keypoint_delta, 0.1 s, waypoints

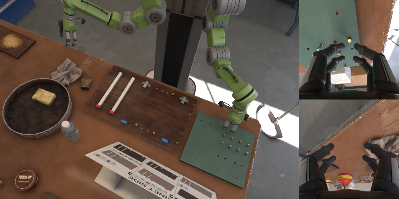R -447 968 942, -30 94 -16, 50 1 -87, 72, tips 18 -44 146, 18 44 146, -18 44 146, -18 -44 146. L 427 994 426, 13 99 -11, 63 0 77, 21, tips 18 18 147, 18 -19 146, -18 -18 146, -18 18 146. Base. Camera 1064, 2 87 50, 100 -3 0

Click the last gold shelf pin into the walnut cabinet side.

R500500500497501504502501496t500500500i500500500m500500500r500500500 L501524501502500502496500495t500499499i500500500m500501500r500500500 B500500501
